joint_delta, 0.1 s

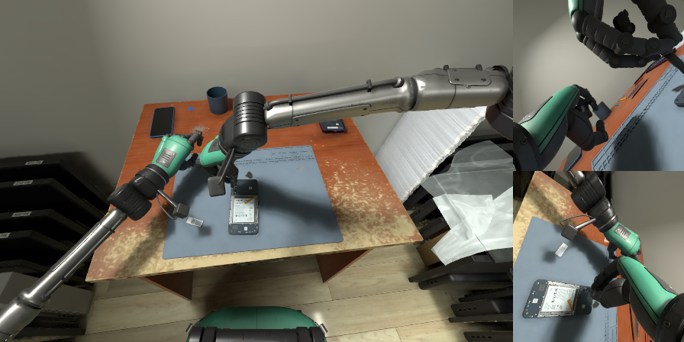R joints 103 22 -107 108 68 -52 23, 438 66 848, 11 -23 -97, 38 91 -17, 0, tips 15 36 125, 21 47 122, 4 52 123, -9 33 67, -19 34 62. L joints 4 39 -20 109 -20 -3 45, 555 162 822, 74 -24 -63, -53 37 -76, 11, tips 17 -29 106, 18 -65 108, 7 -44 74, -10 -40 66, -21 -39 60. Torso joints 218. Base. Head 0 44. Camera 148 0 1259, 60 0 -80, 0 -100 0

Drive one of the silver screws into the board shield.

R498497499500490495521500t499505499i500499499m500498500r500499501l501500500 L500500500500500500500501t500501500i500500500m500500500r500500500l500500500 B500500500 E500500
